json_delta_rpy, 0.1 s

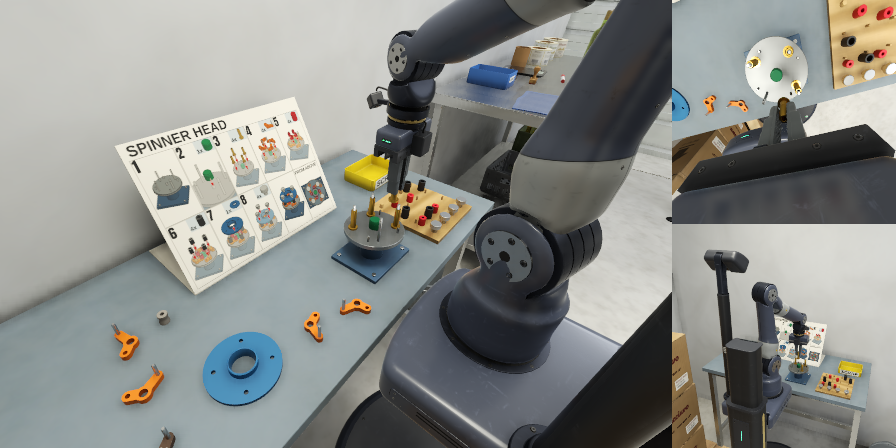R 310 -81 994, 1 -1 -100, 2 -100 1, 11. Base. Camera 43 424 1314, 51 -62 -60, -76 -65 3

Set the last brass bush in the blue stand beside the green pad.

{"arm": {"position": {"x": -0.3, "y": 9.8, "z": -3.4}, "rotation": {"roll": 0.2, "pitch": 0.2, "yaw": 0.0}, "grip": 0.00}}
